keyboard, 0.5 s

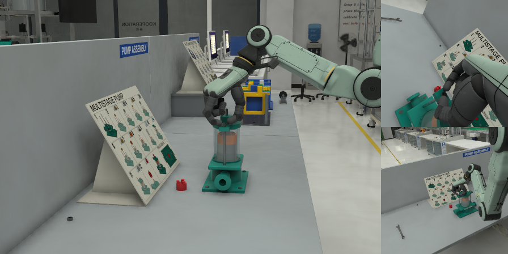R 89 265 1323, 1 100 1, -94 1 -35, 6, tips 23 38 129, 24 72 132, 8 54 85, -13 50 75. Base. Camera 448, 0 20 98, 100 1 0

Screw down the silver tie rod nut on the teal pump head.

> x6 thumb -8 9 -1 index 7 -9 -1
